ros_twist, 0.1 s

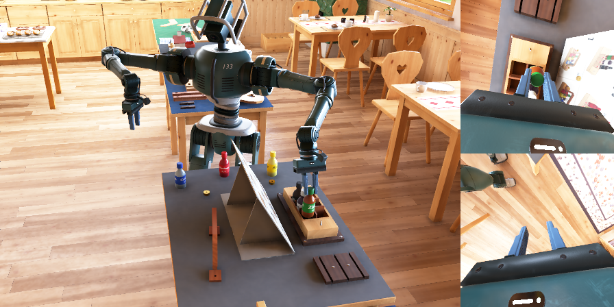R 348 -302 1061, 0 0 -100, 100 1 0, 38. L 549 531 1012, 32 19 -93, 50 -87 0, 24. Base. Camera 1947 680 1904, -84 -28 -47, -32 95 1

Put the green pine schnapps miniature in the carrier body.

right_twist: {linear: {x: 0.000, y: 0.000, z: 0.000}, angular: {x: 0.00, y: 0.00, z: 0.00}}
right_gripper: {position: 0.038}
left_twist: {linear: {x: 0.006, y: -0.001, z: -0.019}, angular: {x: 0.00, y: 0.00, z: 0.00}}
left_gripper: {position: 0.001}
cmd_vel: {linear: {x: 0.000, y: 0.000}, angular: {z: 0.00}}
